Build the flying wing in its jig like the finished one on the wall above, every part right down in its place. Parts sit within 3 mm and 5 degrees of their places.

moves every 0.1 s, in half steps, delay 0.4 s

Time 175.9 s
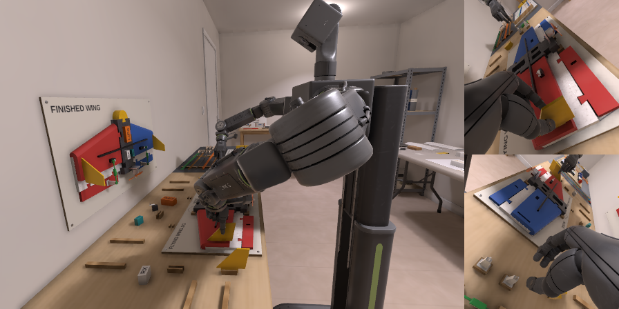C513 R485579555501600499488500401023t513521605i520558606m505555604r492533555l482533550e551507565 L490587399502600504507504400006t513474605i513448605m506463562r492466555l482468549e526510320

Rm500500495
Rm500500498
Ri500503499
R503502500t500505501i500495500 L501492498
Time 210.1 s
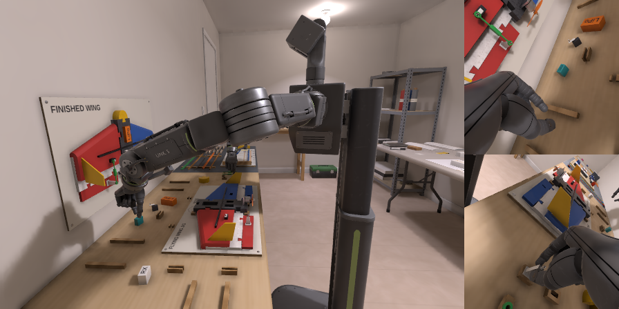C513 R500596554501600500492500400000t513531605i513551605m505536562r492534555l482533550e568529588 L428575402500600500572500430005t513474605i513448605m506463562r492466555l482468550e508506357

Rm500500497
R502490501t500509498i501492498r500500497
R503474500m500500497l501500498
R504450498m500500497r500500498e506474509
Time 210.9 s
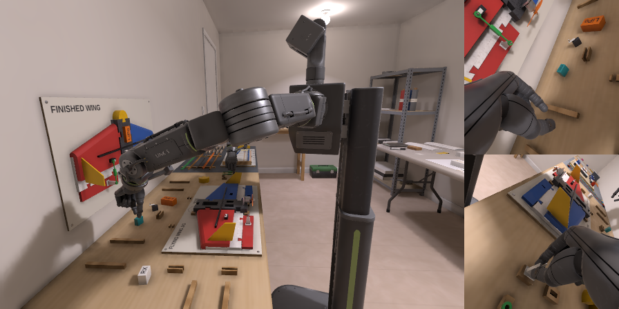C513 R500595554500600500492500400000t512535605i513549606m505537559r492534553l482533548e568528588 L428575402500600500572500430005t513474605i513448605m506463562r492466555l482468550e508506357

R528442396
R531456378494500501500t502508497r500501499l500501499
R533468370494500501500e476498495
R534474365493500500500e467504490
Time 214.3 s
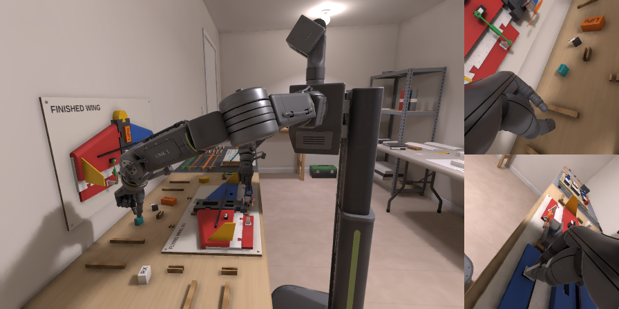C513 R516592487499600490486490401000t513535605i513549606m505537556r492535550l482534545e553538578 L428575402500600500572500430005t513474605i513448605m506463562r492466555l482468550e507506357

hold
hold
hold
Rt501507498i501491497r500501499l500501499
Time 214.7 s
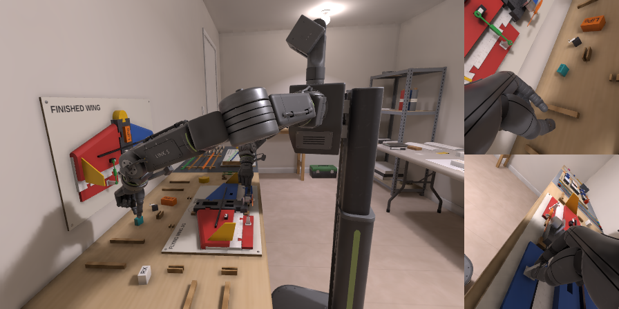C513 R516594487499599490486490402000t513535605i513549606m505537556r492535550l482534545e554539578 L428575402500600500572500430005t513474605i513448605m506463562r492466555l482468550e507506357

hold
R504498501
hold
R505500504
R503500502
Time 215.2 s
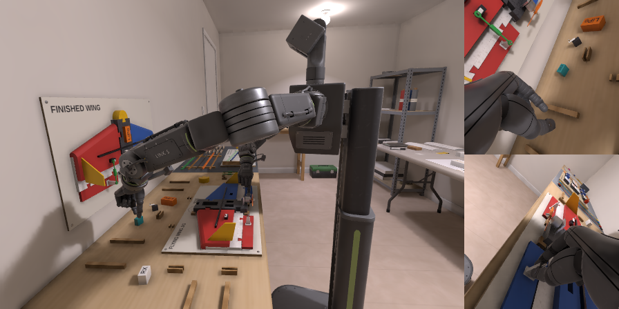C513 R515594487499599490486490402000t513535605i513549606m505537556r492535549l482534545e554539578 L428575402500600500572500430005t513474605i513448605m506463562r492466555l482468550e507506357

hold
hold
Rt501504499i501496499
R503502500t500501500i500499500
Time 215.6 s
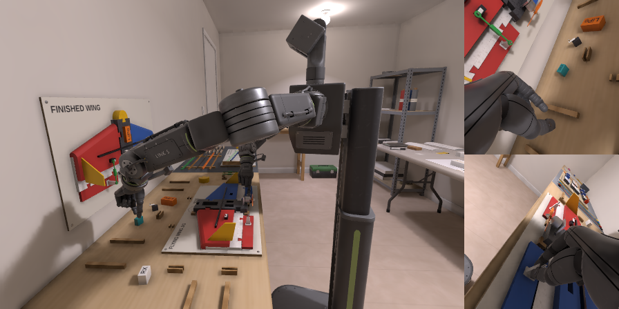C513 R516594487499599490486490402000t513534605i513548606m505537555r492536549l482535544e554539578 L428575402500600500572500430005t513474605i513448605m506463562r492466555l482468550e507506357

Rt500499500i500501500
Rt500498500i500502500
R503500502t500498500i500502500
Rt500497500i499503500
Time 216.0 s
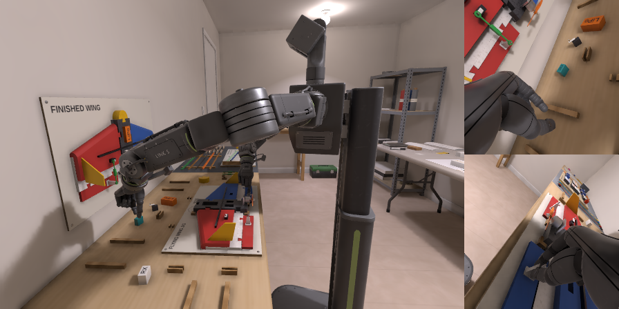C513 R516594487499599490486490402000t513534605i513549606m505537555r492536549l482535544e554539578 L428575402500600500572500430005t513474605i513448605m506463562r492466555l482468550e507506357

Rt500493499i499505499m500500502r500499502l500499502
Ri499503499m500499503r500499504l500498503
Ri500501500m500498504r500500503l500499505
Rt500498500m500499503r500500503
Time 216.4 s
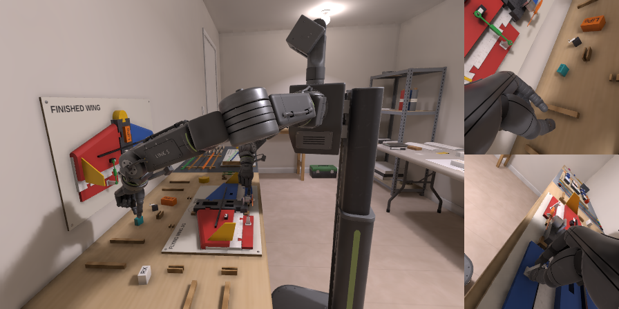C513 R516595487499599490486490402000t512532605i513551606m505537555r492536549l482535544e554539578 L428575402500600500572500430005t513474605i513448605m506463562r492466555l482468550e507506357

R503490500m500500502 L504498508500498500500t500505500i499496500
R503474500m500500502r500500502 L508500526501496498500t500510500i499490500
R502452504m500500502l500500501 L514504551501492498500t500515500i499485500
R501430508m500501502r500500501 L520508583505484496500t500518500i500482500
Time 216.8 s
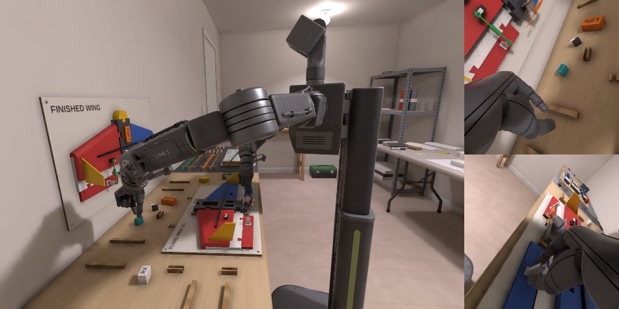C513 R516595487499599490486490402007t512525604i513554605m505535559r492535552l482533548e554539578 L428575402500600500572500430005t513474605i513448605m506463562r492466555l482468550e507506357

R499420524 L526510609505480496500t500519500i500482500
R498428553501498498500r500499501 L530512627508476496500t500516500i500484500
R493444582503498500500 L532512637508474496500e448492549
R492462601 L533512640509474494500e444494555
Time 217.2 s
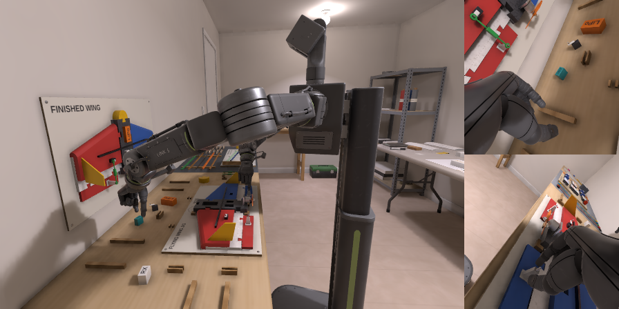C513 R516590487499600490486490402007t512525605i513553606m505535561r492535554l482533549e554538578 L429576407501600500574499432022t513484605i512436606m506463562r492466555l482468550e507506358

R489476612503498500500 L533512642509474494500e440500563
R488486619504498498500 L533514640511472496500e440512570
R488492626506496499500 L533514640511472496500
R488494633e558470523 L533514640511472496500
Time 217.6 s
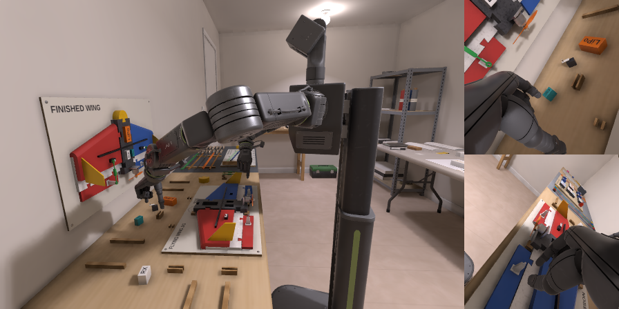C513 R515579496499600491486491401007t512525605i513553606m505536562r492534555l482533550e557530583 L433578427504600504582499443049t513503605i512418606m506463562r492466555l482468550e501505363

R487494638506498499500 L533512640510472497500
R487496640506498499500 L533514640511472498500
R487496640506498499500 L534514638511472498500
R487496640506496499500 L532514637511474498500e461536616
